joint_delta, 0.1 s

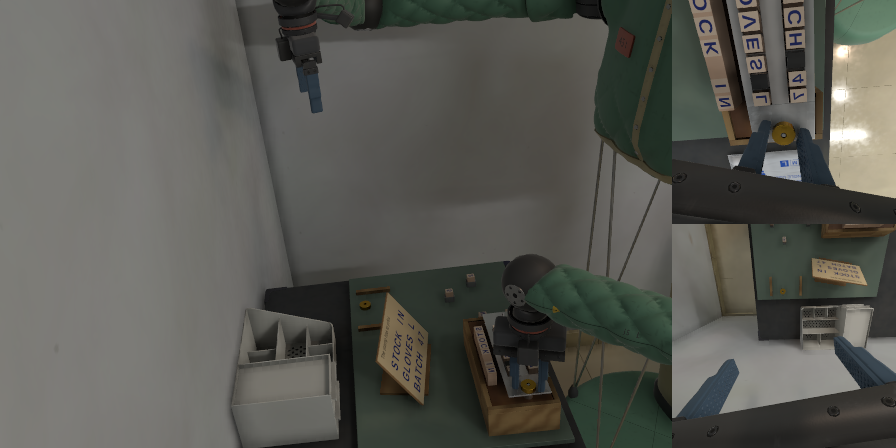R joints 85 38 -67 106 -89 110 -113, 746 -129 528, 0 0 -100, 0 100 0, 110. L joints 31 63 -60 129 56 -86 120, 511 297 109, 0 0 -100, -87 50 0, 31. Torso joints 788. Camera 904 1076 961, -12 -85 -51, -97 21 -13

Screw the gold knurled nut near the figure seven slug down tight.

L502500498498501501479482
